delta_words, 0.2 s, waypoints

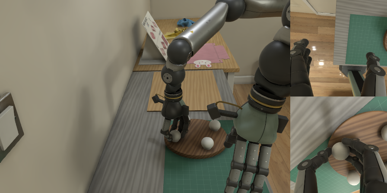R 64 568 803, -1 100 0, 67 0 74, 35, tips 0 -23 144, 23 16 144, 0 30 147, -23 19 145. L 160 396 442, -26 97 4, 11 -1 99, 126, tips 0 76 145, 23 -74 147, 0 -74 147, -23 -74 147. Base. Camera 617, -3 45 89, 100 7 0

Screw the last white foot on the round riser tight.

R left 1 away 2 cw 29 close 15t500513496i500501500m500485497r500496499 L right 0 tipaway 0 B500500500
